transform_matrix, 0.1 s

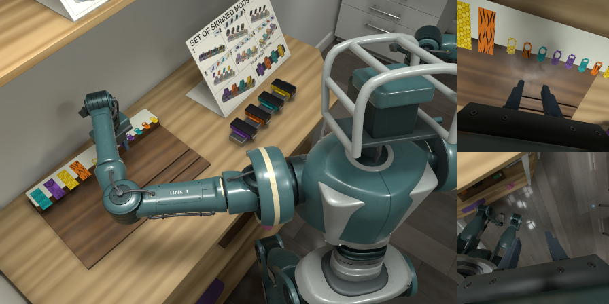R 302 -262 1005, 0 0 -100, 49 -87 0, 50. L 372 584 906, 0 -1 -100, 59 -80 1, 36. Base. Camera -421 374 1876, 59 -9 -80, -20 -98 -3
right matrix: 0.873 0.488 0.003 0.302 0.488 -0.873 -0.004 -0.262 0.001 0.005 -1.000 1.005; gripper: 0.050
left matrix: 0.805 0.593 0.004 0.372 0.593 -0.805 -0.009 0.584 -0.002 0.009 -1.000 0.906; gripper: 0.036
base: 0.000 0.000 0.000

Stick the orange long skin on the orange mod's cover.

right matrix: 0.873 0.488 0.003 0.302 0.488 -0.873 -0.004 -0.262 0.001 0.005 -1.000 1.004
left matrix: 0.810 0.586 0.004 0.360 0.586 -0.810 0.001 0.638 0.004 0.001 -1.000 0.906
